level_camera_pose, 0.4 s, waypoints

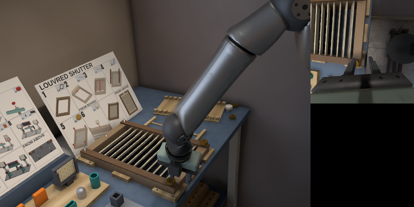R 28 591 689, 2 94 33, 91 12 -40, 39. Base. Camera 1459, -3 45 89, 100 8 0
R507648422502594533591512460039 B500500500

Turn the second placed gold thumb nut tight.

R502647423501600507590502457038
